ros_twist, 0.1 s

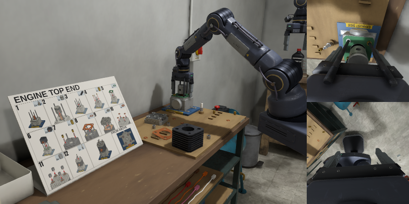R 340 -125 1210, 0 0 -100, 0 -100 0, 110. L 549 406 958, 0 1 -100, 81 59 1, 98. Base. Camera -724 959 1298, 92 -28 -27, -29 -96 0

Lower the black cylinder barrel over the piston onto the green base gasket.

right_twist: {linear: {x: 0.000, y: 0.000, z: 0.000}, angular: {x: 0.00, y: 0.00, z: 0.00}}
right_gripper: {position: 0.110}
left_twist: {linear: {x: 0.007, y: -0.003, z: 0.127}, angular: {x: 0.00, y: 0.00, z: 0.00}}
left_gripper: {position: 0.104}
cmd_vel: {linear: {x: 0.000, y: 0.000}, angular: {z: 0.00}}
